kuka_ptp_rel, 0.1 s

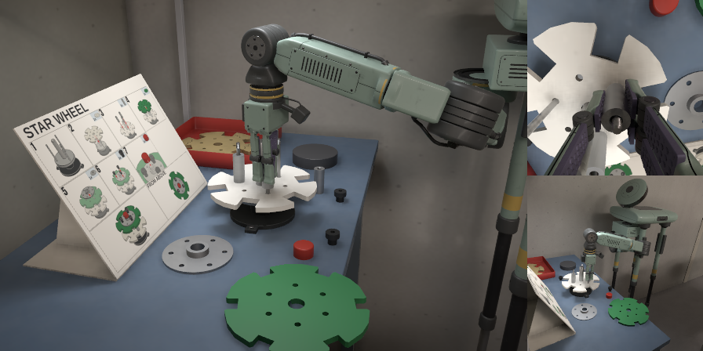R joints -86 106 75 97 -108 -103 -2, 630 281 980, 0 0 -100, 23 97 0, 21. Torso joints 609. Base. Camera 356 1204 1380, 27 -88 -39, -96 -29 -1

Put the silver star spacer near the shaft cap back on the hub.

PTP_REL {A1 -0.07, A2 -0.37, A3 0.20, A4 0.34, A5 0.34, A6 0.22, A7 -0.12}
GRIP(15.5)
